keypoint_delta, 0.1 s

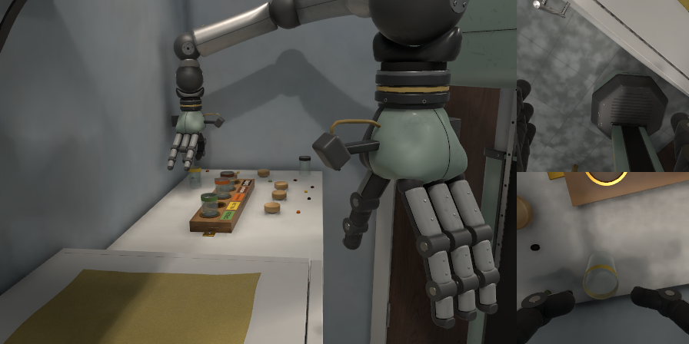R -185 286 1253, 0 100 0, -26 0 -97, 46, tips 0 -33 129, 23 102 129, 0 31 131, -23 102 129. L 129 188 392, 0 100 0, -41 0 91, 126, tips 0 76 145, 23 -74 147, 0 -74 147, -23 -74 147. Base. Camera 360, 0 25 97, 100 2 0

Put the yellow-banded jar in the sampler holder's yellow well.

R500503500502500505500501496t500500500i500499501m500500499r500501500 L500502499499501501499501501 B500500500
